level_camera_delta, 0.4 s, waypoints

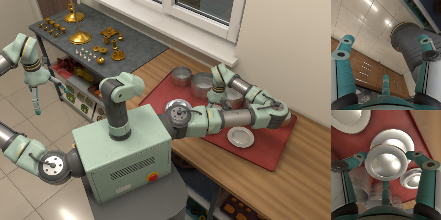R 239 1025 954, 0 100 0, -97 0 25, 96, tips 0 -55 147, 49 29 147, -49 27 147. L -481 802 826, 0 100 0, 90 0 44, 142, tips 0 82 147, 71 -41 147, -71 -41 147. Base. Camera 1919, 0 73 68, 100 0 0

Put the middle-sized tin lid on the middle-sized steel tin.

R663472510500500500485t500526496i465480493m535481492 L500500500500500500500 B500500500
